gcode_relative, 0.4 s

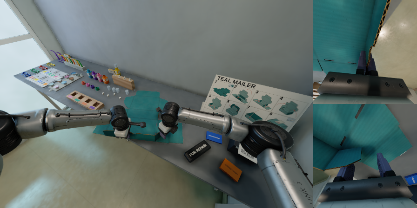R 528 -63 813, 0 0 -100, 67 -75 0, 60. L 514 164 804, 0 0 -100, -99 12 0, 2. Head 0 47. Camera 240 0 1351, 68 0 -73, 0 -100 0

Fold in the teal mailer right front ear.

T1 G91 G1 X32.5 Y43.9 Z0.1 A0.0 B-0.1 C13.5 S59.7
T2 G91 G1 X0.0 Y-0.1 Z0.0 A0.0 B0.0 C0.0 S0.0
